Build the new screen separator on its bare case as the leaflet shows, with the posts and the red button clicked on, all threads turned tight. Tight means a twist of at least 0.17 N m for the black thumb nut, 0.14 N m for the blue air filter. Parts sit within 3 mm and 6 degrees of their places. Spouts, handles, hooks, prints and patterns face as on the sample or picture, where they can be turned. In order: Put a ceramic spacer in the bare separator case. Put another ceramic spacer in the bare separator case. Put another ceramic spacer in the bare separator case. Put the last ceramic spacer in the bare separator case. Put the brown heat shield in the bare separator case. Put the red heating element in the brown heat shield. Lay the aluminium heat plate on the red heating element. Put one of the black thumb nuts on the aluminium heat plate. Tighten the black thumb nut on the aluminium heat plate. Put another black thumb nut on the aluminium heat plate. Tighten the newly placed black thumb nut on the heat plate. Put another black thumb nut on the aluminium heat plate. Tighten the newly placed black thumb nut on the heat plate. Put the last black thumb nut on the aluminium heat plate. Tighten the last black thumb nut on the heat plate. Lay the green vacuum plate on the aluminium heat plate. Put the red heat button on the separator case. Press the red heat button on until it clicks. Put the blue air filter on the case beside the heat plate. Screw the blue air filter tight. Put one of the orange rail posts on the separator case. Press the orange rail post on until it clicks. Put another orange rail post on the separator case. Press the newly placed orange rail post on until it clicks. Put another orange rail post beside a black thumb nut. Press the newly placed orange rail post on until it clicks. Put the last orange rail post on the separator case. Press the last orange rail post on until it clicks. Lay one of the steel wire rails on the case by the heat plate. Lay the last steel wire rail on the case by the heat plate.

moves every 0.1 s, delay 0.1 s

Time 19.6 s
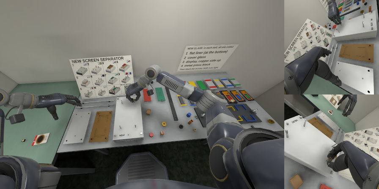C551 R487631338501600500400501491009t515533624i524556626m506557625r490543556l478542551e580594308 L403614309500600500430500428096t515512623i521394624m504394625r487393622l472396602e386603228 E494552

R501508499
R501503499
R501501499
hold
hold
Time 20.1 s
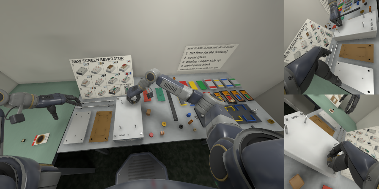C551 R488636338501600500400501491009t515533624i524556626m506557625r490543556l478542551e580596307 L403614309500600500430500428096t515512623i521394624m504394625r487393622l472396602e386603228 E494552

R501499499t502509498i499494498m500497500
R501498499t501503499i500498499m500499500
R501496499t500499500i500501500m500501500
R501492499t500498500i499502500m500502499e501494503
R501485499t500497500i499503500m500503499e502490505
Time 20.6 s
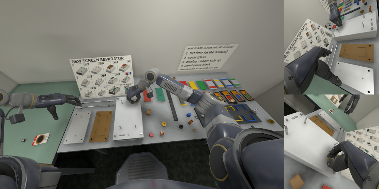C551 R488635338501600500400501491011t515531624i525557626m506558625r490543556l478542551e580596307 L403614309500600500430500428096t515512623i521394624m504394625r487393622l472396602e386603228 E494552

R503479498t500496500i500504500m500504500
R510476496500499500500t500489500i500516500m500513501r500498504l500500503
R518478492500497500500m500513501r500499503l500499503
R530487487500496501500t500494500r500498507l501498506
R540496483500494500500r500499504l500499504e529504481
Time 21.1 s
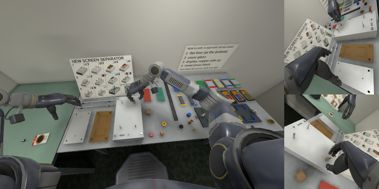C551 R493624336501600501401501488037t514521624i524572626m507572625r490542559l478541554e583591308 L403614309500600500430500428096t515512623i521394624m504394625r487393622l472396602e386603228 E494552

R546503481500493500500r500500504e530506476
R547507480499493500500r500500502l500500502e530509471
R547509480499493500500r500500502e528510468
R547509480500492500500r500500502
R548510480500492499500r500500502l501500501
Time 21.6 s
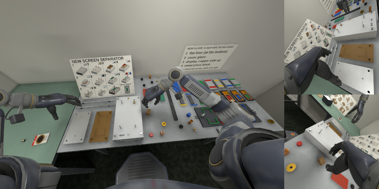C551 R518627326500600501403500475039t514520624i524574626m507574625r490541565l478540558e600596293 L403614309500600500430500428096t515512623i521394624m504394625r487393622l472396602e386603228 E494552

R548510480499493499500r500499501
R548510480499493500500e520503464
R548510480500492500500l500499501
R547510480500492499500
R547510480499493499500
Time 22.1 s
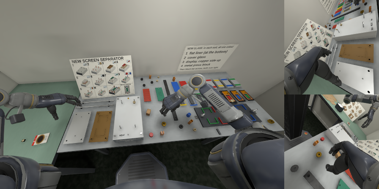C551 R544632315500600501408500462039t514520624i524574626m507574625r490540566l479539560e611599272 L403614309500600500430500428096t515512623i521394624m504394625r487393622l472396602e386603228 E494552

R547510481499493499500e513495468
R548510481500493499500e517483470
R549510480500492499500e516479470 Le498497498
R548511480499492500500e515475473
R544513481499493500500e515469478
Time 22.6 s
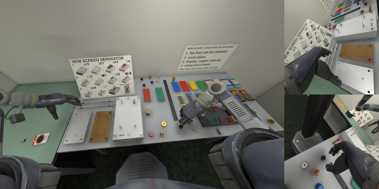C551 R570638305500600501414500449039t514520624i524574626m507574625r490540566l479539560e619595253 L403614309500600500430500428096t515512623i521394624m504394625r487393622l472396602e386603228 E494552

R538514484500495499500e510476482
R527513488500496499500e504490488
R518512493500497500500
R509509496
R502505498
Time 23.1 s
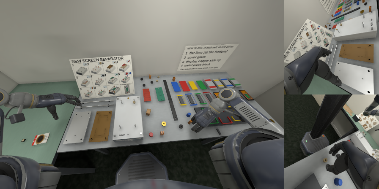C551 R586645299500600500418500443039t514520624i524574626m507574625r490540566l479539560e623586244 L403614309500600500430500428096t515512623i521394624m504394625r487393622l472396602e385602228 E494552

R500502499
hold
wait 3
R499500500
hold
hold
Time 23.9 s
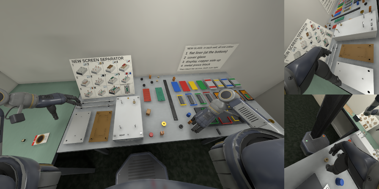C551 R585646299500600500418500442039t514520624i524574626m507574625r490540566l479539560e623586244 L403614309500600500430500428096t515512623i521394624m504394625r487393622l472396602e385602228 E494552

hold
R499503498t501505500i500494500m500495500
R499508498
R499513499i500493500m500495500
R500515499t500503501i500493500m500494500
R500512499t500503501i500493500m500495500
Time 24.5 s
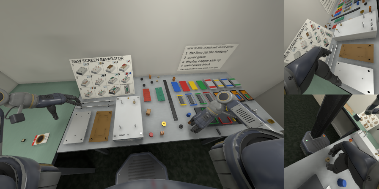C551 R585650298500600500418500443028t515525624i524567626m506568625r490540566l479539560e622588244 L403614309500600500430500428096t515512623i521394624m504394625r487393622l472396602e385602228 E494552

R500507499t500504500i500493500m500494500
R500503499t500506500i500493500m500494500
R500501499t500506500m500494500
Rt500506500m500494500
hold
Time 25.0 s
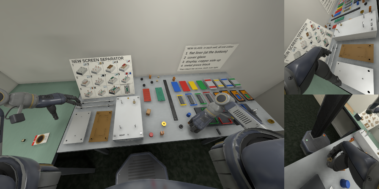C551 R585653298500600500418500442012t515531625i524557626m507559626r490540566l479539560e621590244 L403614309500600500430500428096t515512623i521394624m504394625r487393622l472396602e385602228 E494552

Rt500506498i499495498m500498498l500500499
Rt500511496i499493497m499496497r500500497l501500498
R500499499t501514495i498492497m499494496l501500497
R499496499t501512496i499494498m500495498r500500497
R498491499t501509498i499495499m500496499r500500497l501501497
